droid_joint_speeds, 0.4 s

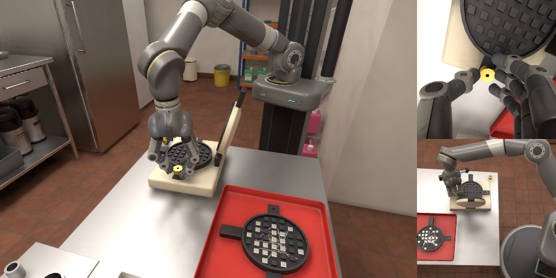R joints 33 57 53 74 -67 85 -135, 715 -28 86, -3 4 -100, -67 74 5, 23, tips 0 -23 175, 30 17 177, 0 24 179, -30 16 177. Torso joints 673. Base. Camera 1097 368 497, -69 -51 -51, -60 80 0

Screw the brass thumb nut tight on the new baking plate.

[-0.32, -0.36, -0.76, 0.13, 0.88, -0.46, 1.70, 0.95, 0.000, 0.000, 0.000, 0.000, 0.000, 0.000, 0.000, -0.003, 0.000, 0.000, 0.000, 0.000, -0.003, 0.000, 0.000, 0.000]
